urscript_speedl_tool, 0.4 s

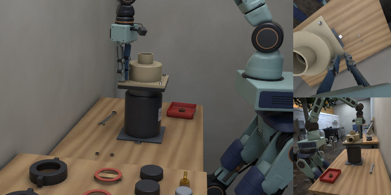R -70 321 1361, 0 100 0, -42 0 -91, 20. Camera 571, 1 28 96, 100 -4 0

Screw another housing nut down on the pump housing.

speedl(in_tool([0.000, 0.000, -0.001, 0.00, 0.00, -0.08]), a=5)
rq_move(254)
